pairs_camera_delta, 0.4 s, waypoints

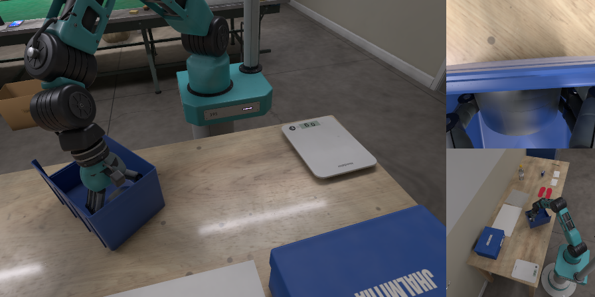R -204 121 558, 27 83 49, -63 54 -56, 78, tips 0 -49 122, 19 46 123, 0 43 123, -19 41 123. Camera 1360, -5 -75 -66

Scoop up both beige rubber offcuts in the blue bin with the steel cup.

position x=-7 y=-9 z=-1 rotation rx=-7.2 ry=+6.4 rz=-6.1 grip=-14 thumb thumb_x=+0 thumb_y=+36 thumb_z=-4 index index_x=+0 index_y=-18 index_z=+0 middle middle_x=+0 middle_y=-19 middle_z=-1 ring ring_x=+0 ring_y=-19 ring_z=-1
